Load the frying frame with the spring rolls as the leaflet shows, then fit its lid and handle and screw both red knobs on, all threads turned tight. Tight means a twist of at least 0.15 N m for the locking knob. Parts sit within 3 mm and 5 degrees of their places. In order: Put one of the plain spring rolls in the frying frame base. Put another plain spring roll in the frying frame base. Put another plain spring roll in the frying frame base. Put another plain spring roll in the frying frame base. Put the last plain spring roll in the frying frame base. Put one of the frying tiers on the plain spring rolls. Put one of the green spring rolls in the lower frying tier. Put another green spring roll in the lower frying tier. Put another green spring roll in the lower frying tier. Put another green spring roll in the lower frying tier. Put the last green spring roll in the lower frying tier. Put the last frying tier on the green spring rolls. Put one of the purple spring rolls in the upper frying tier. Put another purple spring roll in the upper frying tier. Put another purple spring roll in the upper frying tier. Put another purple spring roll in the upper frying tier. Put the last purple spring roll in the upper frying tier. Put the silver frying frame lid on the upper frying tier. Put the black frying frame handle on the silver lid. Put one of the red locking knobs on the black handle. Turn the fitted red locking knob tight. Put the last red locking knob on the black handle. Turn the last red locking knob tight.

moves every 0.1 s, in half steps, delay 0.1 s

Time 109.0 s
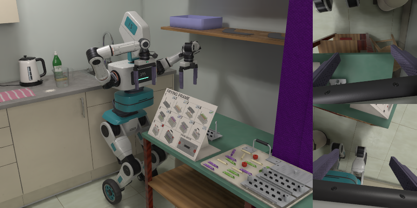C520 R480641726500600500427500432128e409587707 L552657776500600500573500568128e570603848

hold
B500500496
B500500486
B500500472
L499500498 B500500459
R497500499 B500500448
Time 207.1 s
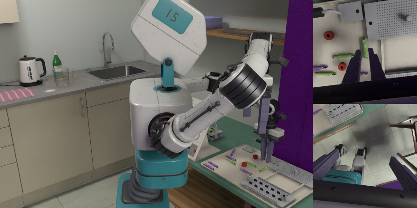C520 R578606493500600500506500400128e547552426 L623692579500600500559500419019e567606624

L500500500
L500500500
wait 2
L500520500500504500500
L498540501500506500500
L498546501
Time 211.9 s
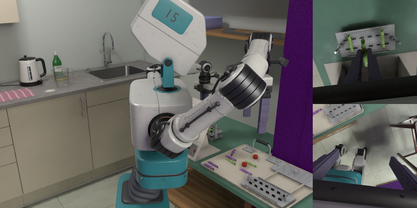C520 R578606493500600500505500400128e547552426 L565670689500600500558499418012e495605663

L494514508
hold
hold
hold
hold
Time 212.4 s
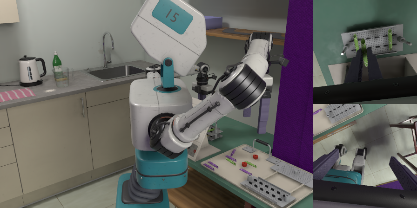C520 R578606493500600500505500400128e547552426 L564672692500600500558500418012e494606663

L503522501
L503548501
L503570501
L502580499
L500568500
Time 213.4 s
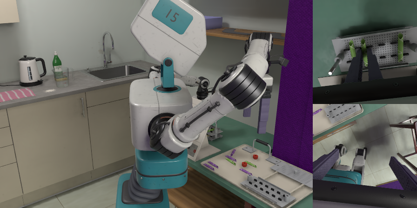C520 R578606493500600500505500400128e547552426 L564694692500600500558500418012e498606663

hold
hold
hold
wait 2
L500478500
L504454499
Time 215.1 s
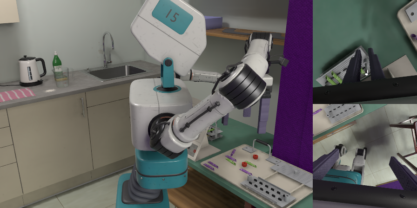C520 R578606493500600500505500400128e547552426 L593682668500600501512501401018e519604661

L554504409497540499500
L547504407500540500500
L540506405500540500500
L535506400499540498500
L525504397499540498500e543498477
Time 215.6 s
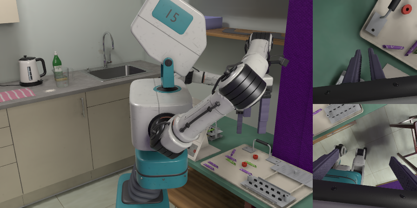C520 R578606493500600500505500400128e547552426 L608683643499600500474500403018e535605655

L517504398500540500500e543496476
L511504398500540500500e540498474
L506506395500542500500e539500472
L499506395498542501500e539500470
L494506397498540501500
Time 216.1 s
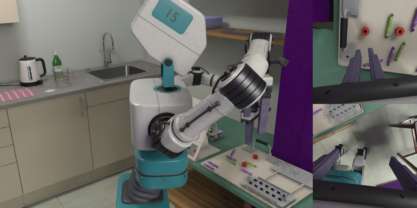C520 R578606493500600500505500400128e547552426 L612685611500600501435501424018e546605647

L490516404498534501500
L492526418500526500500
L496530449500516500500
L497528478
L498516494
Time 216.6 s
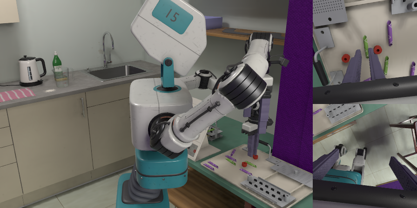C520 R578606493500600500505500400128e547552426 L611690591500600501419500442018e556607639

L499504498497500499500
hold
L501500502
hold
hold
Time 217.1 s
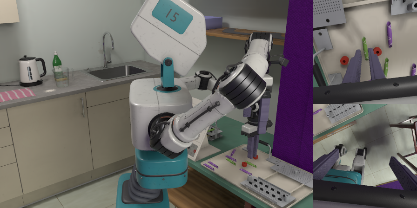C520 R578606493500600500505500400128e547552426 L611692590500600500418500442018e556608639

hold
L497520503
L494538506
L496544506
L499540503
L500528500
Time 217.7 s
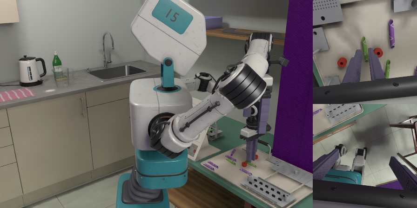C520 R578606493500600500505500400128e547552425 L610698591500600500418500442018e555611639

L502514499
hold
L499502498
L499500498500500500496
hold
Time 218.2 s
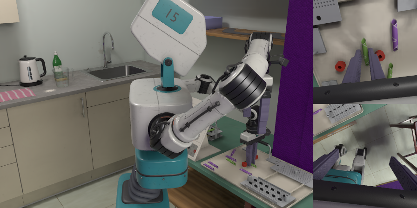C520 R578606493500600500505500400128e547552426 L610703591500600500418500442018e556613638

hold
hold
hold
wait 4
L498500501500500500497
hold
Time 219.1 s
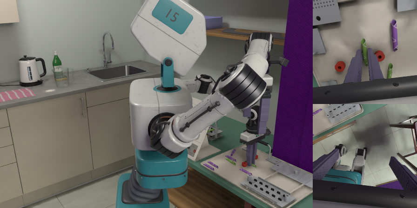C520 R578606493500600500505500400128e547552426 L610703591500600500418500442014e556613638

hold
hold
hold
hold
hold
L500476500
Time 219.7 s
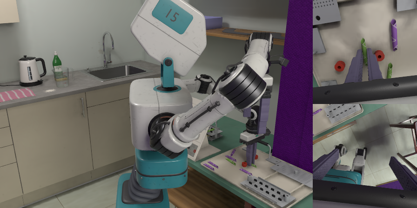C520 R578606493500600500505500400128e547552426 L610703591500600500418500442012e556613638

L501448504500498500500
L497426518500488500500e489458516
L493418536500476500500e475458527
L487432563500464500500
L482456588501454502500
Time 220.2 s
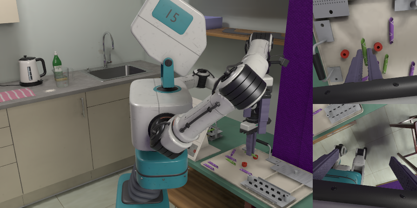C520 R578606493500600500505500400128e547552426 L609688595501600500424500435012e552605643

L479474602501450502500
L475478603500450500500
L470480602500452500500
L468480603501452502500
L464480602501452502500
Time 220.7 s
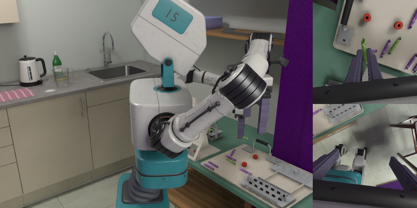C520 R578606493500600500505500400128e547552425 L603679619501600500457500410012e535603655

L461480599500452500500
L458480598500450500500
L456480598503450501500
L453480595503452501500
L451478594500452500500
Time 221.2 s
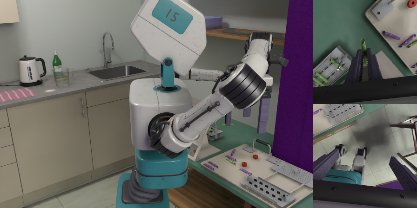C520 R578606493500600500505500400128e547552425 L591673649500600500508500400012e517603661

L446478593500452500500
L443482590501452502500
L446492581501458502500
L453506568501468502500
L470518543503482501500
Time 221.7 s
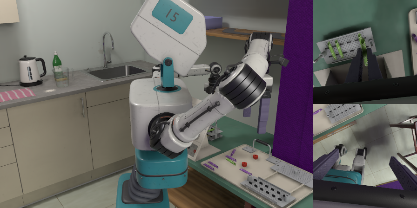C520 R578606493500600500505500400128e547552425 L576668674500600499551499414012e502604663

L488524521502492499500
L497516505
L498506501
hold
L500500500
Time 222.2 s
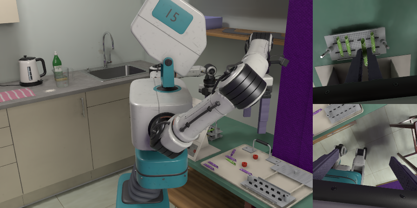C520 R578606493500600500505500400128e547552425 L572672680500600500558500419012e499605663

hold
hold
L500522500
L500548500
L500570500
L502580499
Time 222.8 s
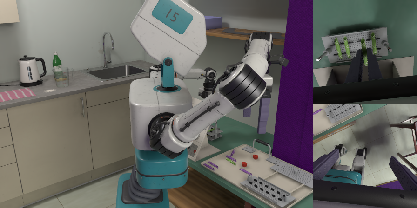C520 R578606493500600500505500400128e547552425 L572680680500600500558500419012e499605663

L501568502
L501546502
L500526500
L499514498500500500507
L500506500
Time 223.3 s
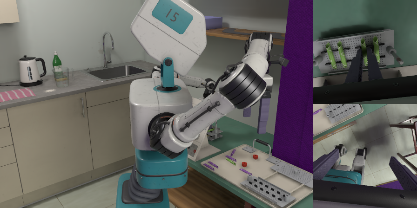C520 R578606493500600500505500400128e547552425 L572693680500600500558500419012e502606663

hold
L500500500
hold
hold
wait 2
L500476500
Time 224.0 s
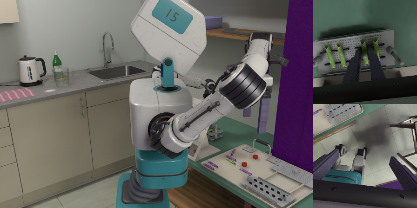C520 R578606493500600500505500400128e547552425 L572694680500600500558500419019e502606663

L500450500500502500500
L502422499503512501500
L506408494503524503500
L520416479505532503500
L536436463505540503500
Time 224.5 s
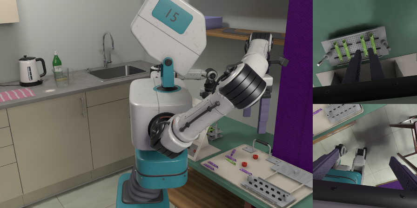C520 R578606493500600500505500400128e547552426 L573676679500600502548502412019e500605663

L553468445506544504500
L566496430508548504500
L565512422509548501500
L561514415506548500500
L550514410506548500500e553498489
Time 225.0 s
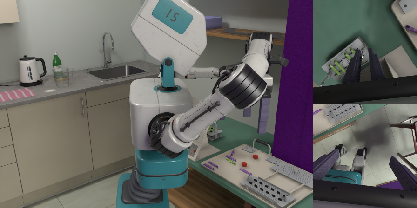C520 R578606493500600500505500400128e547552426 L589671661500600509505509401019e513605662

L540516405508548499500e549498488
L528516400508550498500e541500489
L515516398506550498500e532504489
L502514398505548496500e527502491
L490514400505548496500
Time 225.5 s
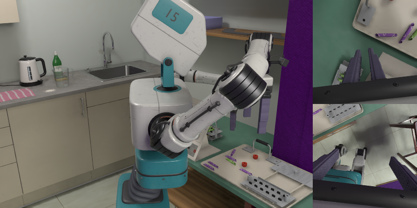C520 R578606493500600500505500400128e547552425 L597675637506599515464516408019e526605659

L478514400505548496500
L468516401505548496500
L461516406504548494500
L456522411504548494500
L461538426503540495500
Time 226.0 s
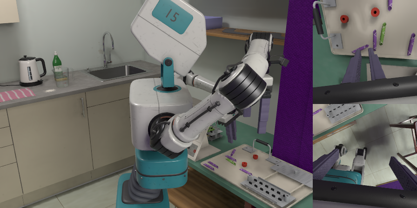C520 R578606493500600500505500400128e547552426 L591679610518597516427524436019e531607656

L472554446501532497500e518516490
L484550471499520498500
L495536491
L499518498
hold
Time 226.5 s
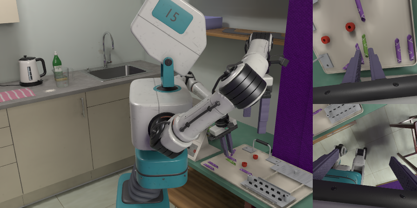C520 R578606493500600500505500400128e547552426 L584691597524596512414527456019e535611655

L500500500
hold
hold
L505520503
L509540503
L511544503
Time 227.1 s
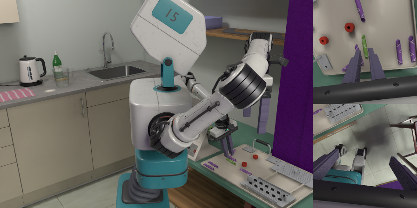C520 R578606493500600500505500400128e547552425 L585694597524596512414527456019e535612654

L512538504
L508526504500500500500
L503512501
L500504500
hold
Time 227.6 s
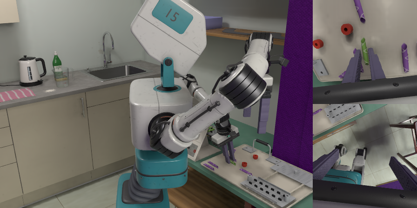C520 R578606493500600500505500400128e547552425 L587702598524596512414527456019e536615653

hold
L500500500500500500496
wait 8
L500500500500500500497
hold
hold
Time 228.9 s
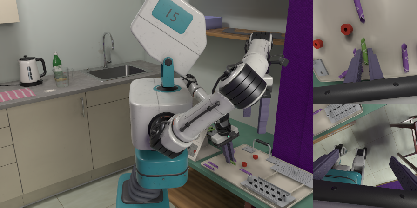C520 R578606493500600500505500400128e547552425 L587702598524596512414527456015e536615653

L500500500500500500497
hold
hold
hold
L500476500
L501450502500498500500
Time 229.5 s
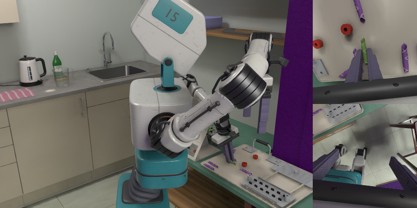C520 R578606493500600500505500400128e547552425 L587702598524596512414527456012e536615653

L507428515500486500500
L516420530500474500500
L529434556500462500500e490466508
L541456579501450502500
L543470591501446502500
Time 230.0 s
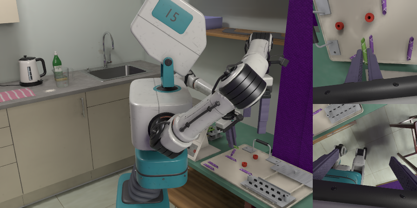C520 R578606493500600500505500400128e547552425 L592683608521596517427527437012e534608655

L536478598500446500500
L527478601501446497500
L518478601502446499500
L506476603502448499500
L494476603502448499500
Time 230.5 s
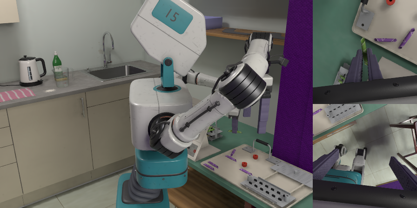C520 R578606493500600500505500400128e547552425 L599676635509597525468526409012e530606657

L477478602500446500500
L465478598500446500500
L455478593502446499500
L445478588502448499500
L434478581503448501500
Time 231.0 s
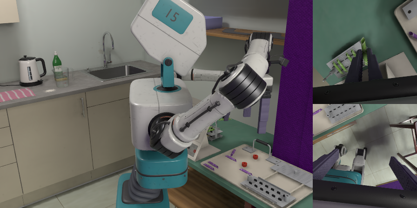C520 R578606493500600500505500400128e547552425 L590670662495597526518526405012e521605660

L430482576503448501500
L433494566500454500500
L440508555500464500500
L461518534503480501500
L484524516
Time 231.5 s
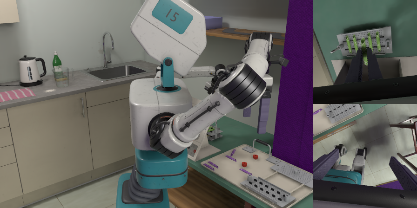C520 R578606493500600500505500400128e547552425 L573669680485597522555526421012e508605663

L495516504500498500500
hold
hold
L502500499
hold
hold
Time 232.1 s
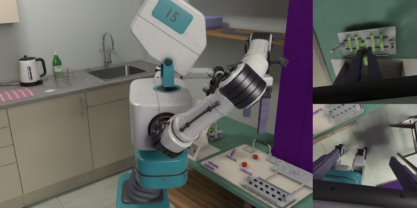C520 R578606493500600500505500400128e547552425 L571671681485596522556526422012e507605663

hold
L496522506
L491548511
L485570520
L484580522
L487568517
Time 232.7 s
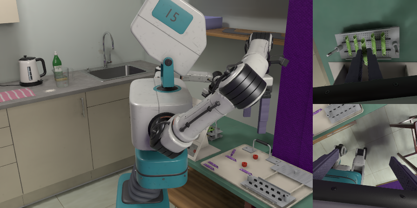C520 R578606493500600500506500400128e547552425 L570681683485596522556527422012e506606663

L492546509
L497528505
L501516502500500500507
L500508500
L499502498
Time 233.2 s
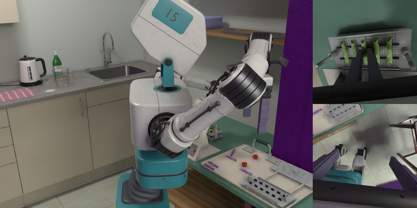C520 R578606493500600500505500400128e547552425 L568693686485596522556527422012e507607663

hold
hold
hold
L500474500
L502446499500502500500
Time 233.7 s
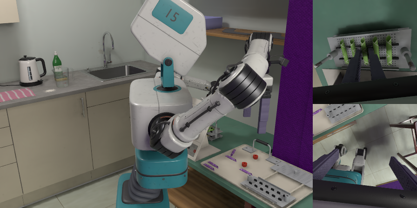C520 R578606493500600500505500400128e547552425 L568693686484596521556527422019e507607663

L508422491499508498500
L513410477497516499500
L528426451497522499500
L543452427496528499500
Re501500502 L554480413496530499500e539494496
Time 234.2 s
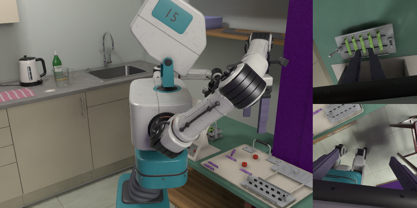C520 R578606493500600500505500400128e547552426 L573673678489597522545524414019e504605663

L557498405496530499500e546492493
L556504402496530499500
L551508399494530500500
L547506400493530498500
L545506399493530498500
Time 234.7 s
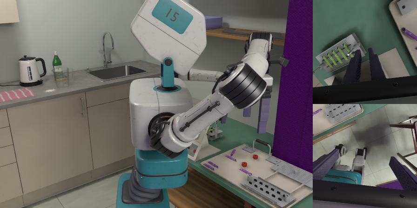C520 R578606493500600500505500400128e547552425 L586672654496598520521521404019e517604661

L544506397494530500500
L544506395494530500500
L539508395494530500500e563498473
L535508394494530500527e562496469
L532504393494530500500e562500463
